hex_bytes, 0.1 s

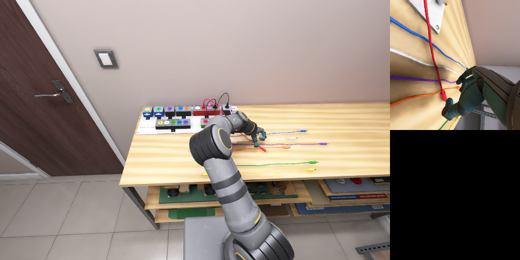R 329 613 480, 42 80 -43, 72 0 69, 24, tips 14 14 91, 13 65 91, 5 36 62. Base. Camera 645, 0 73 68, 100 0 0

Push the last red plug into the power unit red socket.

7F98008548117D681BC9E800800800800800800800800800800800800
